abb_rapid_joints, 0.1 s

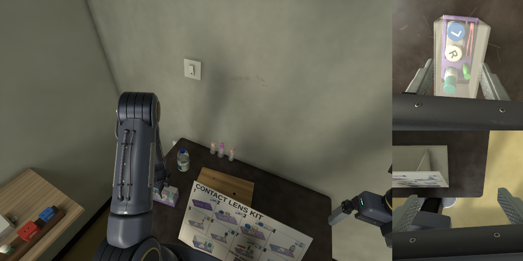R joints -26 -3 -23 113 -22 73 9, 337 -277 1121, 0 0 -100, 0 -100 0, 110. L joints 7 49 -29 115 17 11 53, 363 348 792, 0 0 -100, 100 8 0, 59. Torso joints 572. Base. Camera 48 34 1590, 66 29 -69, 40 -91 0
T_ROB_R: MoveAbsJ [-25.6,-3.4,-23.5,112.5,-22.5,72.8,9.3], vmax, fine, tool0;
T_ROB_R: g_MoveTo 110.0;
T_ROB_L: MoveAbsJ [7.0,48.9,-28.8,114.8,17.2,11.4,53.0], vmax, fine, tool0;
T_ROB_L: g_MoveTo 59.2;
Set_torso [571.7];
Set_base [0.0,0.0,0.0];

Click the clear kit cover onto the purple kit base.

T_ROB_L: MoveAbsJ [7.8,49.6,-28.1,114.5,17.3,10.5,52.8], vmax, fine, tool0;
T_ROB_L: g_MoveTo 49.6;
Set_base [0.1,-0.1,0.0];
